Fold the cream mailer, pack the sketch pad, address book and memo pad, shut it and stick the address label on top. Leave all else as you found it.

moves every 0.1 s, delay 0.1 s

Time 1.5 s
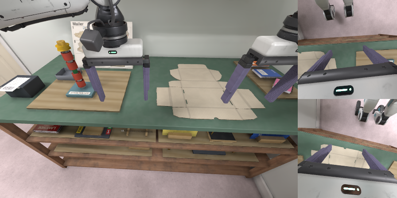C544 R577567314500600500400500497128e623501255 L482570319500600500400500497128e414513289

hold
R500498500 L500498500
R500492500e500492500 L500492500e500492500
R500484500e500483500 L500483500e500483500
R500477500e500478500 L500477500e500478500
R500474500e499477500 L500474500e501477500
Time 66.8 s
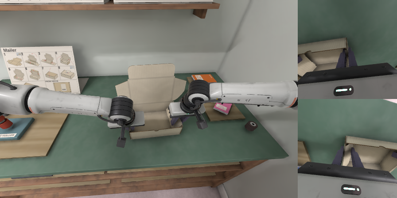C544 R536627335494597525401497488030e607543289 L480629329496593536401500489009e412545293

L499505499
R501506499501500500500
hold
hold
hold
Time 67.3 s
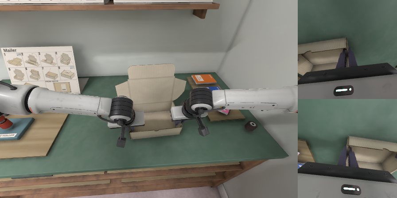C544 R538628336496594534401500488008e608544288 L480629329496593536401500489009e411545293

hold
hold
L500501501500500500500
hold
hold
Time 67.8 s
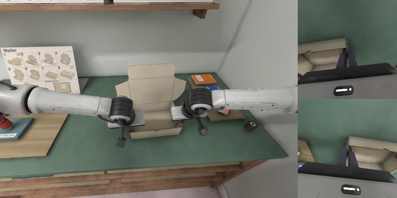C544 R538628336496594534401500488008e608544288 L480629329496593536401500489009e411545293

hold
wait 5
L500500500500500500517
hold
hold
hold
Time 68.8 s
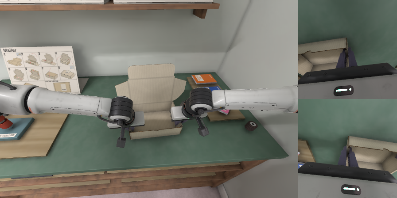C544 R538628336496594534401500488008e608544288 L480629329496593536401500488009e411545293

L500501501
R501506499
L500495498499500500500
L500484492498500500500
L502473490498500500474
L508464491498500498500
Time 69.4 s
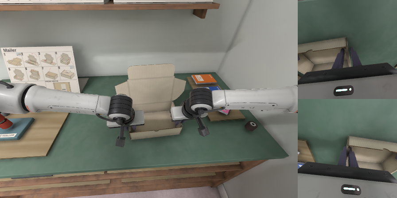C544 R538628336496594534401500488008e609544288 L480627328496594535401500488026e411543293

L518464499494501495500
L532474515489501491500
L542485527486501487500
L545492529487501486500
L544497527490501487500
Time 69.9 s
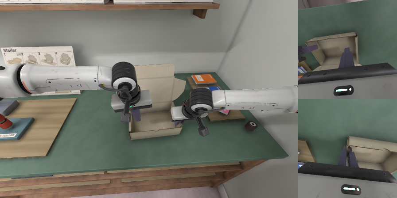C544 R538628336496594534401500488008e608544288 L493610331509598520401511489000e415538295

L543502525495501487500
L542506523498501487500
L541507522499501488500
L541507522500501488500
L542507522500501488500
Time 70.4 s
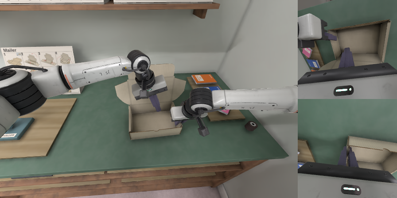C544 R538628336496594534401500488008e609544288 L514610343530595509406531488000e431546298

L538508520499501489500
L532506517499501490500
L522504513500500493500
L510503507501500497500
hold
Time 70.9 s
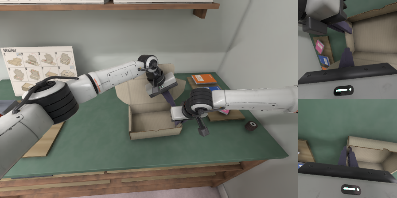C544 R538628336496594534401500488008e608544288 L534613353549587505414549489000e447553298

hold
hold
L500501500
R501506499500500500508 L501504500
L503509500
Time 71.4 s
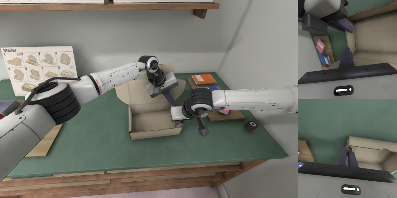C544 R538628336496594534401500488008e609544288 L535614354550587506414550490000e447553298

L504513500
R501506499500500500508 L503513500500499500500
R502507499499500500500 L502512500
L501515500
R501508499 L501519500
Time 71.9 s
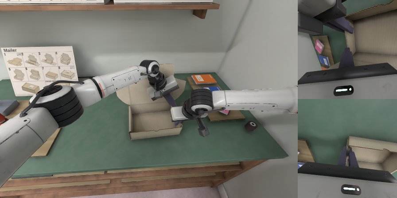C544 R538628336496594535401500488009e609544288 L536618354550586507415551489000e449555298

L501522500
R501508499499500500508 L501525500
L501526500
R500507499499500500508 L500527500
hold
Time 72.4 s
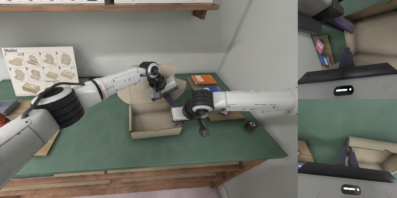C544 R539629337495593535401499487010e610544288 L537618355552585507415552490000e449556298

R500506499498500499500
hold
hold
R500505499498500499490 L497512499
L493499498
